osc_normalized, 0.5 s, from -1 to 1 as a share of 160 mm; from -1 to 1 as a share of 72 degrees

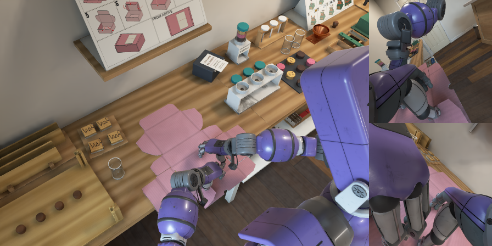R 441 -18 17, 1 0 -100, 94 35 1, 80, tips 15 0 124, 21 94 125, 4 95 125, -12 94 122. L 359 45 38, 2 -17 -99, -9 98 -17, 49, tips 15 -16 125, 21 -80 125, 4 -80 125, -12 -80 122. Base. Camera 25 455 1121, 46 -36 -81, -60 -80 2

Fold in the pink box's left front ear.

[0.000, 0.000, 0.000, 0.000, 0.000, 0.000, -0.24, -0.001, 0.034, -0.004, 0.000, -0.017, 0.005, 0.000, -0.011, 0.000, 0.000, 0.000, 0.000, 0.008, -0.001, -0.004, 0.000, 0.000, 0.000, -0.03, -0.004, 0.005, -0.007, 0.000, 0.000, 0.000, 0.000, 0.000, 0.000, 0.000, 0.000, 0.000, 0.000, 0.000, 0.000]
